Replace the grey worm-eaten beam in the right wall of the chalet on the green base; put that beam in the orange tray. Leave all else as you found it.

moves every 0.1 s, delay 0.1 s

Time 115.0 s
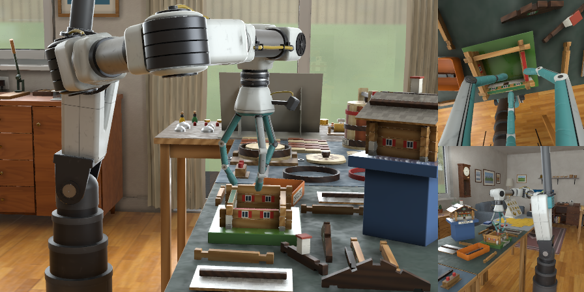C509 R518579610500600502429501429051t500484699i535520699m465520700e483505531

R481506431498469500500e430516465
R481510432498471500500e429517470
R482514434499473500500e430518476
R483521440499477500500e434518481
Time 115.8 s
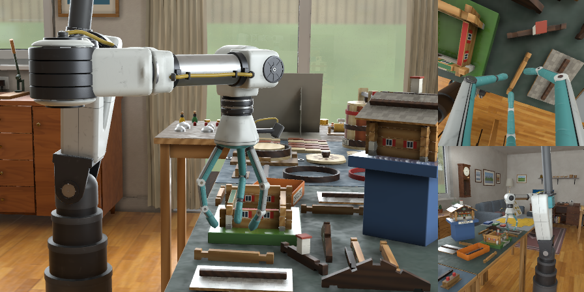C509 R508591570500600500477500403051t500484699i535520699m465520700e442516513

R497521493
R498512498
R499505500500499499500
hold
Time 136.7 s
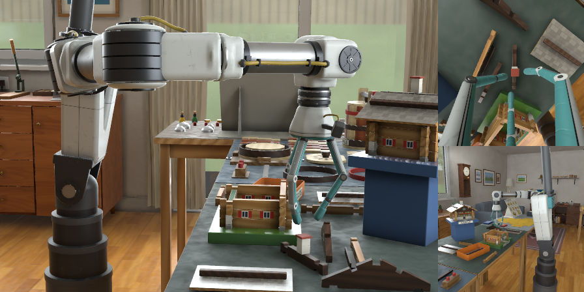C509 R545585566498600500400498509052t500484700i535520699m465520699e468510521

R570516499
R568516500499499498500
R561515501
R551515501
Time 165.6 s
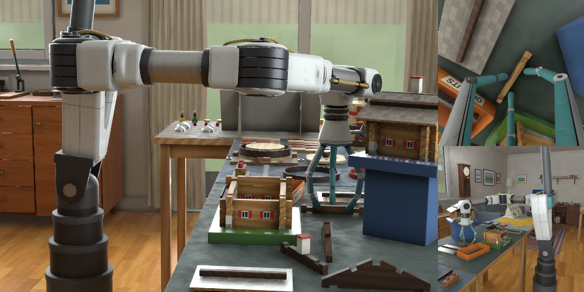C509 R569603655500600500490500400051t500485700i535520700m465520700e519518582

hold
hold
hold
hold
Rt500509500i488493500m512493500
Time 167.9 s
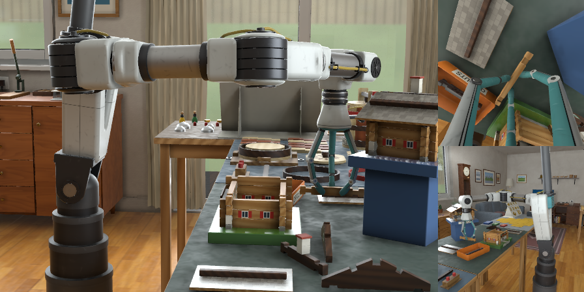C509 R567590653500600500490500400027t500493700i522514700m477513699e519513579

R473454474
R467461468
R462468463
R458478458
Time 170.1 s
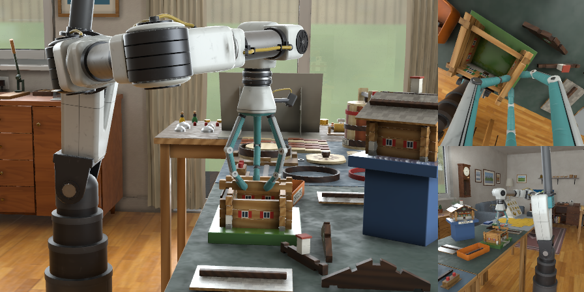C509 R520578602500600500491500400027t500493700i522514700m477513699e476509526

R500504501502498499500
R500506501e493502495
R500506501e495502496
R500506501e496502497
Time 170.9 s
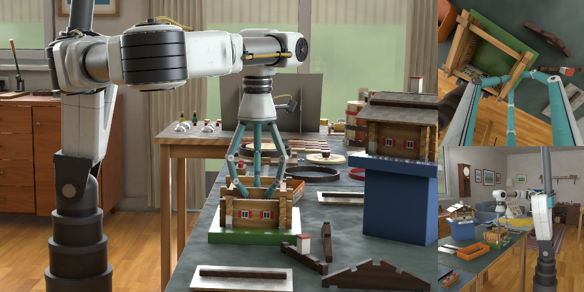C509 R520582603501600502493502400027t500493700i522514700m477513699e475510525

hold
hold
Rt500496500i504502500m498501500
Rt500488500i517510500m483510500
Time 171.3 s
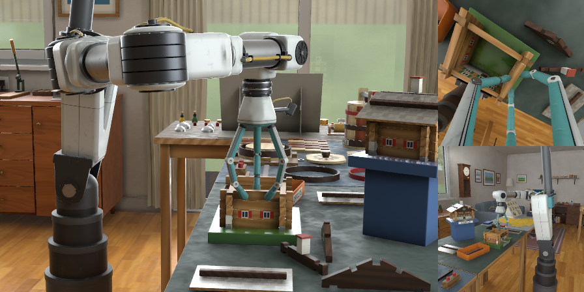C509 R520583602501600502493502400027t500493700i522514700m477513699e475511525

Rt500490498
Rt500490499i515508499m485509499
Rt500499500i502500500m498501500
Rt500502501i497497500m504498500
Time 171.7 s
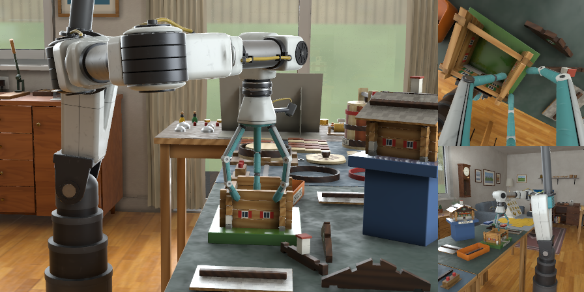C509 R520583602501600502493502400063t500480699i540524699m460524699e475511525

Rt500504501i495496500m505497501
Rm503498501
Rt500501500i498499500
Rt500501500m501499500
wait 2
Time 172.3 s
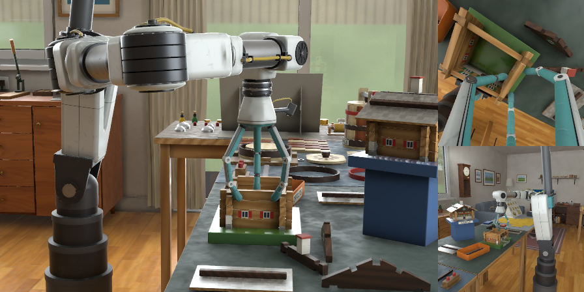C509 R520583602501600502493502400051t500485700i535520699m465520700e475511525

R499490502
R500482500
R505476493
R511476482
R521484467
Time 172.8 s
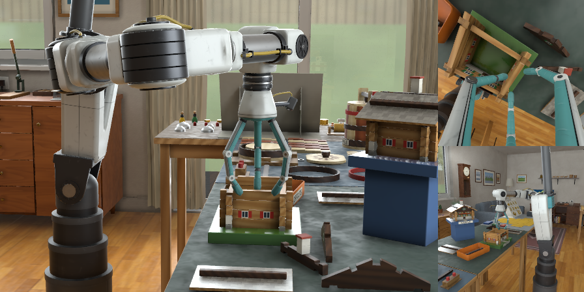C509 R521579602501600502493502400051t500485700i535520699m465520700e474510525

R530493453
R535502445500501500500
R538508440
R538510439499501500500e488505494
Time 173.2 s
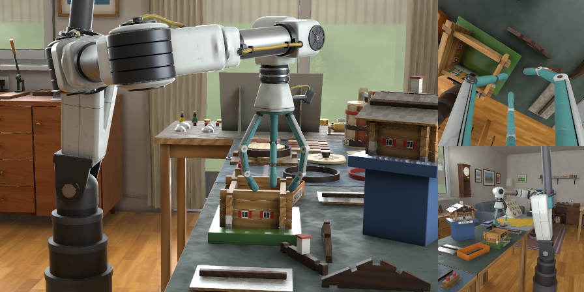C509 R529576589501600502493502400051t500485700i535520699m465520700e469510522

R538511439e494504497
R538511440e498502499
R539512440498501500500
R539512439
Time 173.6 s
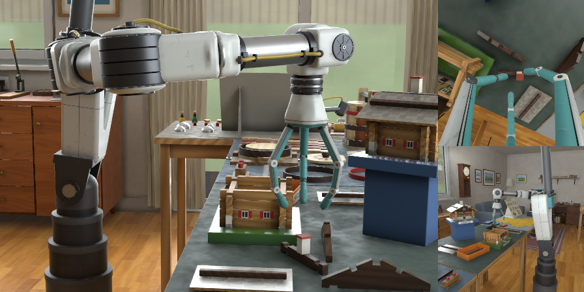C509 R542580570500600502492502400051t500485700i535520699m465520700e467512521

R538512440
R537511441
R536511443
R532511449498500499500
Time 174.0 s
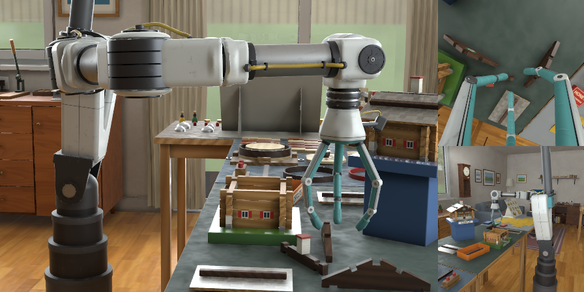C509 R556584550499600502491501400051t500485700i535520699m465520700e470513522

R527511458
R518511471
R510510483
R505506492
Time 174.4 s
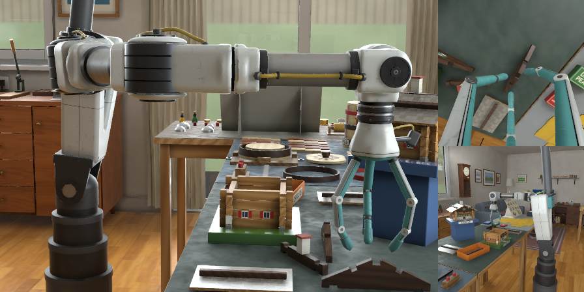C509 R565588535500600501491501400051t500485700i535520699m465520700e476514525

hold
hold
R499499501
hold
hold
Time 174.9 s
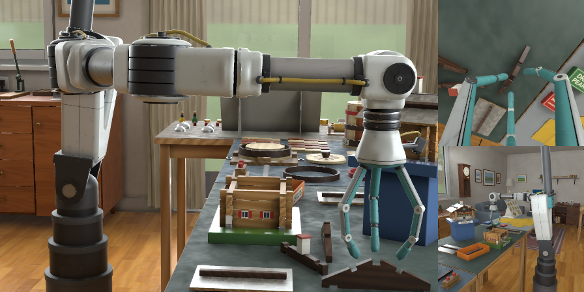C509 R567590533500600500491500400051t500485700i535520699m465520700e477515526

hold
hold
R498497502
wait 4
R500508501
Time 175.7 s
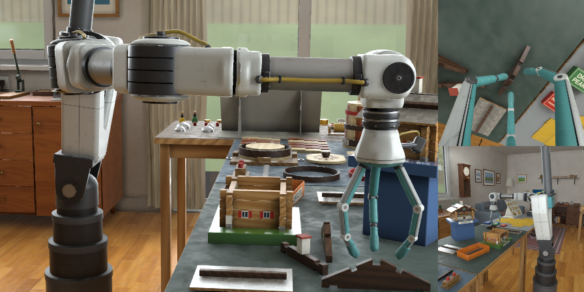C509 R567590533500600500491500400051t500485700i535520699m465520700e477515526

R500517500500501500500
R500523500
R500522500
R499516501
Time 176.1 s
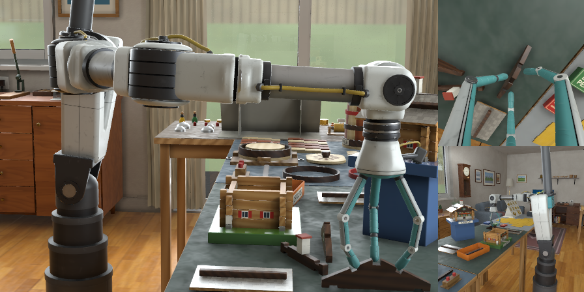C509 R567596532500600500490500400051t500485700i535520699m465520700e477517526

R499511501
hold
R499502501
hold
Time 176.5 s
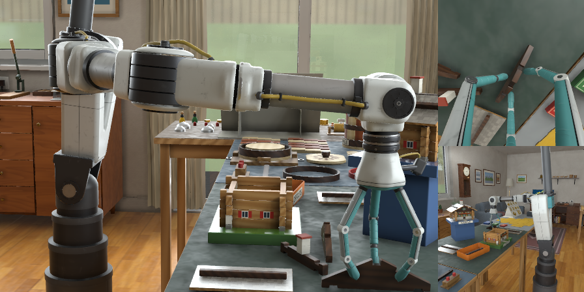C509 R567600532500600500490500400051t500485700i535520699m465520700e477519526

hold
hold
Rt500509500i490494500m510494500
Ri488493500m512493500
hold
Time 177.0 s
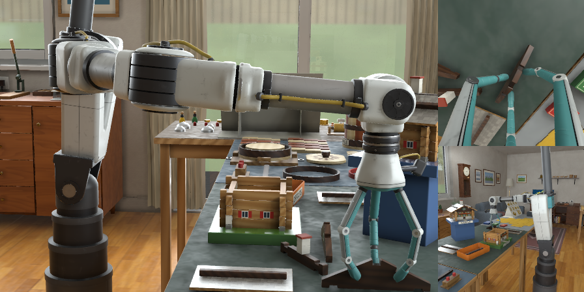C509 R567600532500600500490500400039t500490700i530517700m470517700e477519526

hold
Rt500504499i497498500m504497500
Rt500505498i496497499m505496499
Rt500506497i496496499m505496499
Rt500507497i496495499m504495498
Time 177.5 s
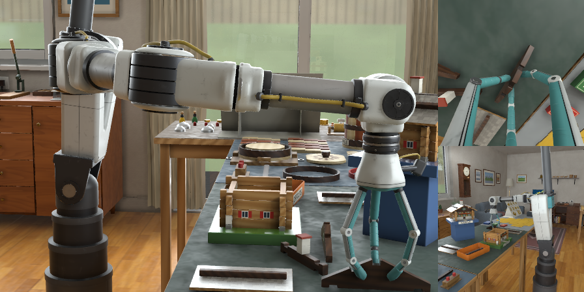C509 R567600532500600500490500400028t500493700i523514700m478514700e477519526

Rt500508497i497494499
Rt500508498i497493499m502494499
hold
hold
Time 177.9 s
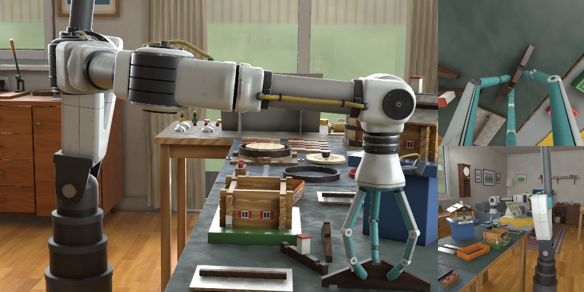C509 R567600532500600500490500400026t500493700i522513700m478514699e477519526

hold
R499491502
R498482503500502500500
R495467508500506500500e498487499
R489456515500511500500
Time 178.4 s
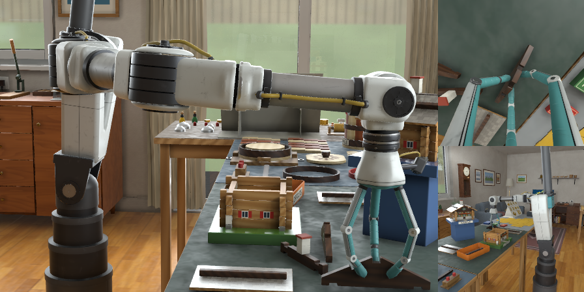C509 R567598533500600500490500401026t500493700i522513700m478513700e477518526

R481451527500516500500
R473453539500521500500
R466460550500526501500
R462467556500529501500
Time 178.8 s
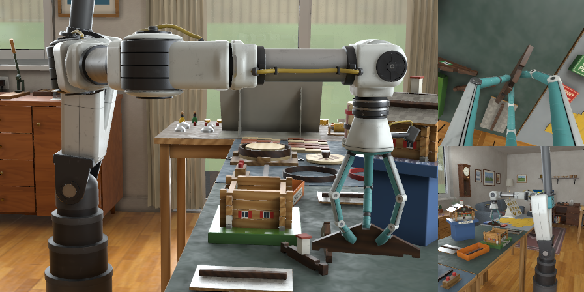C509 R562584539501600500475500403026t500493700i522513700m478513700e473513524

R461472560500532501500
R462474562500535501500
R465474565500537501500e500490501
R469475566500538501500
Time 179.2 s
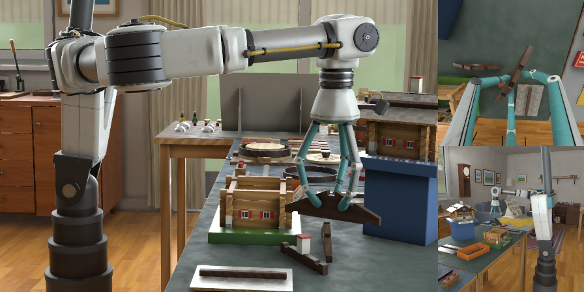C509 R549574560500600499439500420026t500493700i522513700m478513700e469509522

R474475568500538501500
R479475570500538501500
R484475571500538501500
R488475572500536500500e534482524
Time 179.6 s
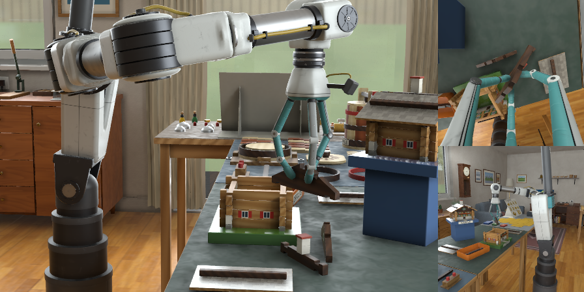C509 R541567579499600499415499448026t500493700i522513700m478513700e473506524

R491478572500533500500e535480527
R492483570500530500500
R494494564500526500500
R495507555500521501500
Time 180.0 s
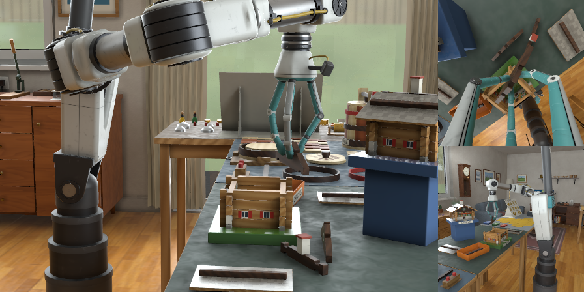C509 R538560602499600499402499483026t500493700i522513700m478513700e485499533

R497521541500516500500
R497530528501513500500
R498529515501509500500
R498524507501506500500
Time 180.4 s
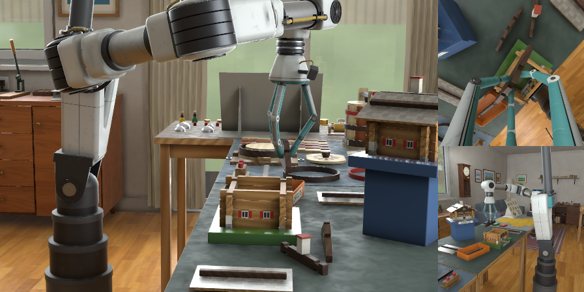C509 R537566617498600499400499505026t500493700i522513700m478513699e494501541

hold
R498506502
hold
hold
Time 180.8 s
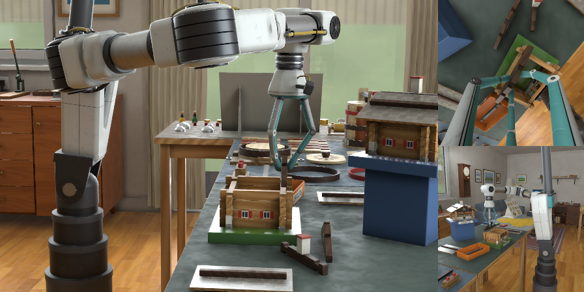C509 R536571618498600499400498509026t500493700i522513700m478513699e494502541

hold
R499499501
R499501501499500499500
R498503501499501498500
R498505501
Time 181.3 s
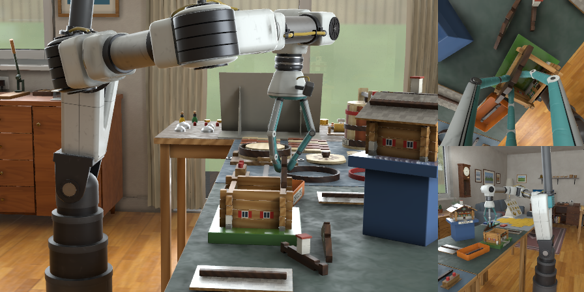C509 R536572618499600499400499509026t500493700i522513700m478513699e494502541

R498506501
R499506501500500499500
R499507501
R499507501
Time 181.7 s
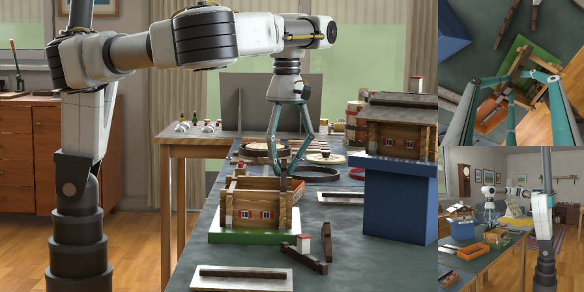C509 R536574618500600499400500509026t500493700i522513700m478513699e494503541

R499507501
R499505501
hold
hold
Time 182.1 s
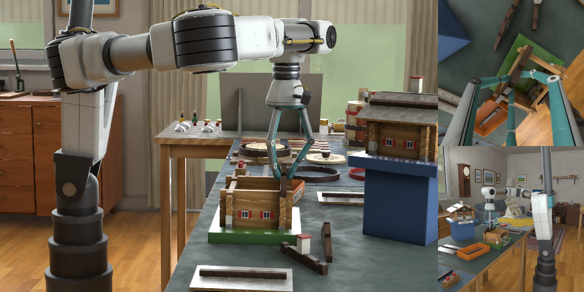C509 R536576618500600499400501509026t500493700i522513700m478513699e494504541

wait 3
R499500501
hold
hold
Rt500487500i517510500m483510500
Rt500490498
R499500501t500491497i517510499m483510499
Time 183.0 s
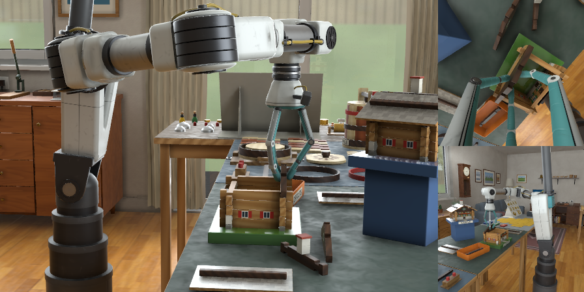C509 R536577618500600499400501509031t500491700i525514700m475514700e494504541

Rt500497500i505503500m495503500
Rt500500502i498499500m502498500
Rt500502502i495497500m505497500
Rm504497500
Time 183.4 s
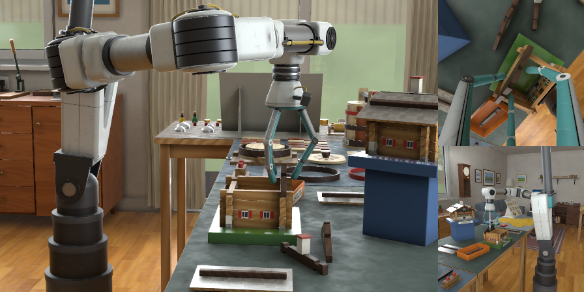C509 R536577618500600499400501509058t500482699i538522700m462522699e494505541

Rt500502500
Ri499499500
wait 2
R499491501e498494499
R499481501
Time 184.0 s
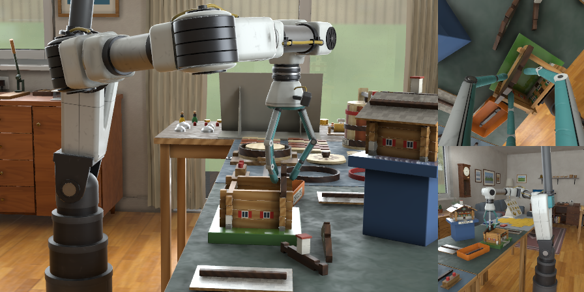C509 R536577618500600499400501509052t500484700i535520699m465520699e494505541

R499469501
R499459501
R500448500
R501438499
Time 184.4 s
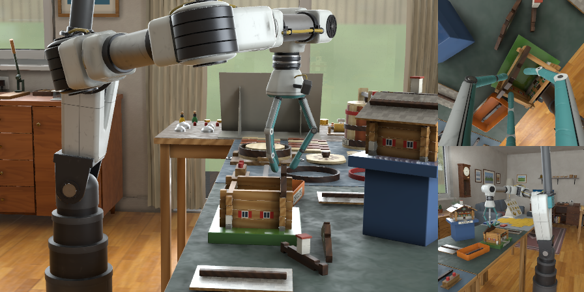C509 R536569618500600499400501509051t500484700i535520699m465520699e494500541

R502431496
R503431493e493471504
R506437489e493475503
R508447485
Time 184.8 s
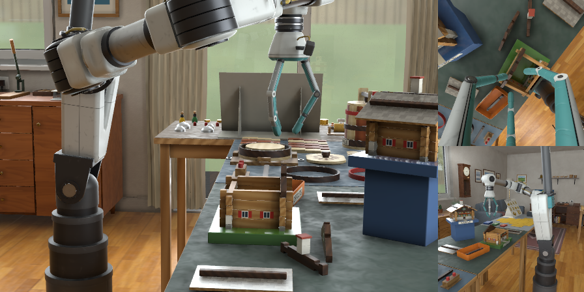C509 R537549617501600499400501509051t500485700i535520699m465520699e492492542

R512464480
R514480475
R518500469
R521516464
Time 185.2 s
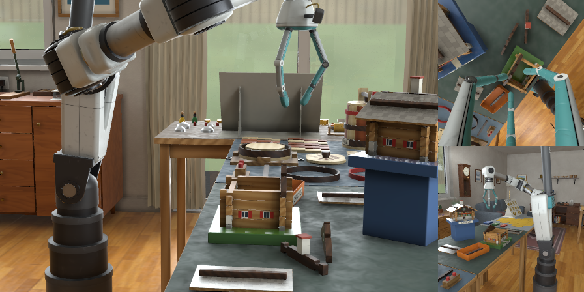C509 R541535611500600499400500509051t500485700i535520699m465520699e490488542

R522532461
R523543460500500500500
R521552464
R518558469e492525486
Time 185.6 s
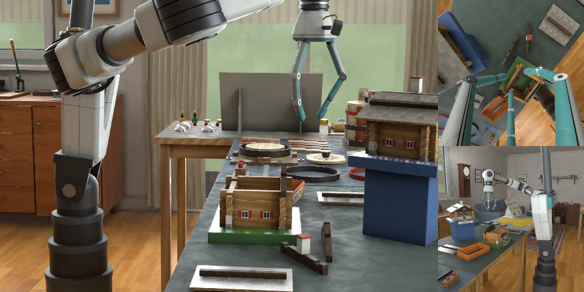C509 R549545597500600500400500509051t500484700i535520699m465520699e487495537

R514564475
R510566481
R507568486
R504566491500500500500
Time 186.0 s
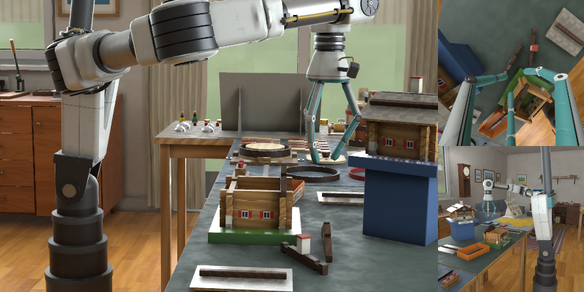C509 R554563589500600500400500509051t500484700i535520699m465520699e486501534

R502559494
R501550497
R500536499
R499525501
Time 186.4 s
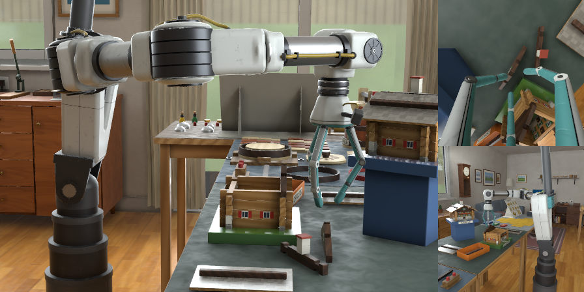C509 R555584586499600500400499509051t500484700i535520699m465520699e485510532

R499513501
hold
hold
hold
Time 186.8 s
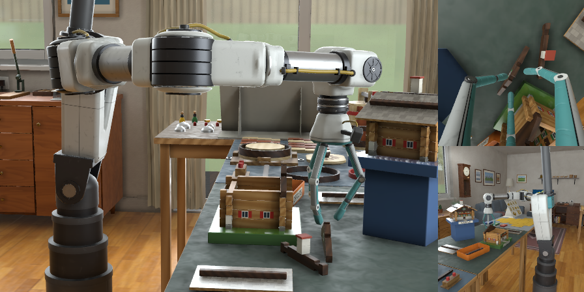C509 R555590586500600500400500509051t500484700i535520699m465520699e485512532

hold
R499508502
R499517502
R499522501e499507499
R499522501500501499500
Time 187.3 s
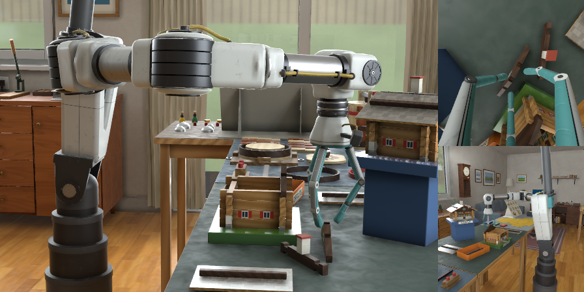C509 R555594586500600500400500509051t500484700i535520699m465520699e486514532

R499516501
R499511501
R499506501500500500500
hold
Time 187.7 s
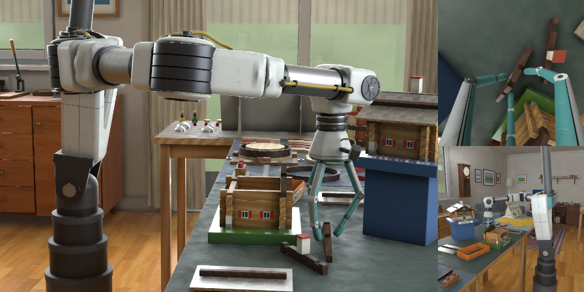C509 R555599586500600500401500510051t500484700i535520699m465520699e486515532

hold
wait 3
R500498501
hold
hold
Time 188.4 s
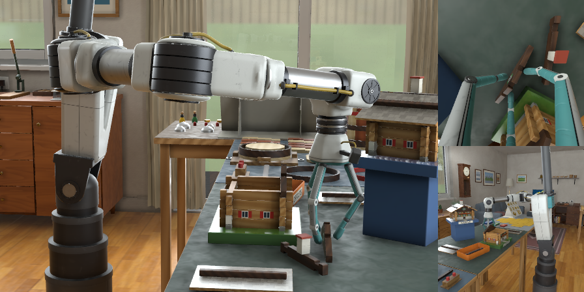C509 R555600586500600500401500510051t500484700i535520699m465520699e486515532

R499498501
hold
hold
R499498501t500509500i488493500m512493500
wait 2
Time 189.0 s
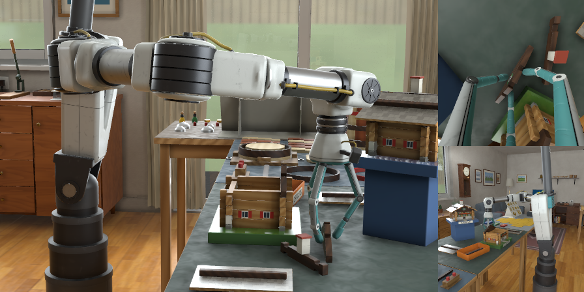C509 R556600586500600500400500510038t500490700i529517699m471517700e486515532

Rm504498500
Rt500504499i497498500m504497500
Rt500506499i496497500m505496500
Rt500507498i495496500m505495499
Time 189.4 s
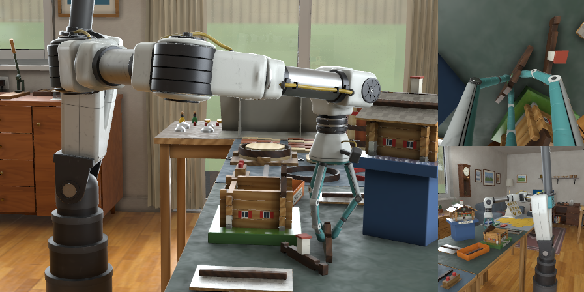C509 R556599586500600500400500510028t500492700i523514700m477514700e486515532

Rt500508498m504495499
Rt500508497i496495499m502494498
Rt500509496i498494498m501494498
hold
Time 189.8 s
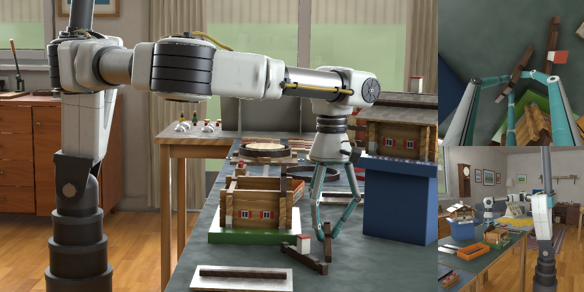C509 R556599586500600500401500510026t500493700i522514700m478514700e486515532

hold
hold
R499492501
R499483501
R498467502
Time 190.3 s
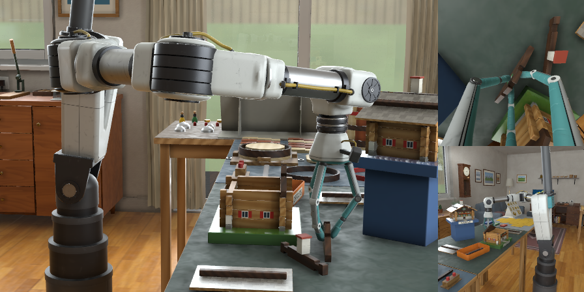C509 R556599586500600500400500510026t500493699i522514699m478514699e486515532

R497452503
R494439505
R492432507
R487433510500499500500e497475501
